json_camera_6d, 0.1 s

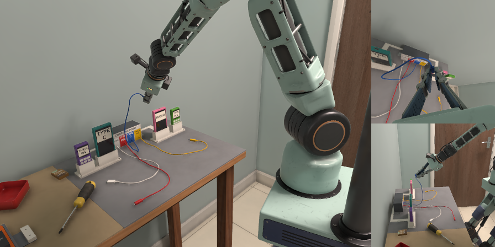R -135 -96 1082, -26 34 90, 32 -85 41, 11. Camera 574, -4 -91 -41
{"arm": {"position": [-0.135, -0.096, 1.082], "rotation": [-0.912, -0.393, -0.115, 0.316, -0.855, 0.411], "gripper": 0.011}}

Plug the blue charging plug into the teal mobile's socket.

{"arm": {"position": [-0.188, -0.108, 1.076], "rotation": [-0.747, -0.659, -0.089, 0.540, -0.680, 0.495], "gripper": 0.000}}
